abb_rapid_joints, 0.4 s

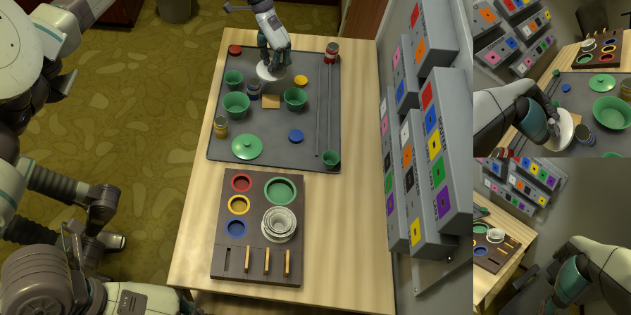R joints 44 104 19 127 -87 74 -138, 576 -395 321, 0 0 -100, 100 0 0, 119, tips 21 -14 152, 30 130 154, 6 130 155. L joints 120 77 -76 104 99 -63 -14, 717 418 144, -1 0 -100, -77 63 1, 10, tips 21 -39 153, 33 -65 154, 9 -73 155. Torso joints 282. Base. Camera 727 -524 1060, -7 54 -84, 99 12 -1
T_ROB_R: MoveAbsJ [43.7,103.7,18.5,126.9,-87.2,73.8,-137.9], vmax, fine, tool0;
T_ROB_R: g_MoveTo 119.0;
T_ROB_R: Set_thumb [21.3,-13.5,151.9];
T_ROB_R: Set_index [30.0,129.6,153.6];
T_ROB_R: Set_middle [5.7,130.2,154.5];
T_ROB_L: MoveAbsJ [119.7,77.5,-75.7,104.3,99.3,-62.6,-14.2], vmax, fine, tool0;
T_ROB_L: g_MoveTo 9.7;
T_ROB_L: Set_thumb [21.5,-39.1,153.0];
T_ROB_L: Set_index [33.2,-65.4,154.3];
T_ROB_L: Set_middle [9.1,-72.9,154.5];
Set_torso [282.1];
Set_base [0.0,0.0,0.0];

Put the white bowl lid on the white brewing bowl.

T_ROB_R: MoveAbsJ [43.7,103.5,18.5,126.9,-87.3,73.7,-137.9], vmax, fine, tool0;
T_ROB_L: MoveAbsJ [120.7,70.4,-76.6,108.6,93.2,-61.8,-3.0], vmax, fine, tool0;
T_ROB_L: g_MoveTo 0.0;
T_ROB_L: Set_thumb [21.7,-49.7,150.0];
T_ROB_L: Set_index [32.2,-61.6,153.0];
T_ROB_L: Set_middle [8.7,-65.9,151.5];
Set_base [0.0,0.2,0.0];
